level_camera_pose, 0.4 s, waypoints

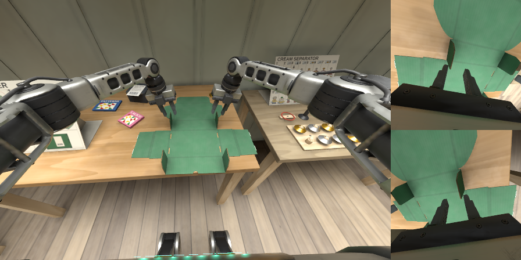R 106 397 467, -21 98 0, 98 21 3, 37. L -118 398 460, 21 98 1, 98 -21 3, 37. Base. Head -2 48. Camera 508, 0 75 66, 100 0 0
R527599367479598500598521503037 L470599365521598501598479503037 B500500500 E500500

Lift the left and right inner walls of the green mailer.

R549603354486599499599514503041 L449603351514599501599486503042
